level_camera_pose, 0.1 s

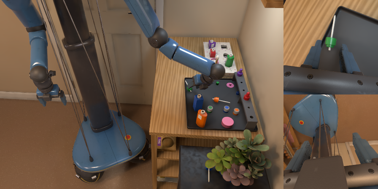R -490 901 822, -4 99 13, -100 -3 -6, 94. L 243 942 953, -33 83 45, 94 26 22, 41. Base. Camera 1821, -3 72 69, 100 5 0
R377725456496599513400497494094 L561735488467583545594526522041 B500500500

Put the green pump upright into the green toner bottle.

L561736489467583544594526521037
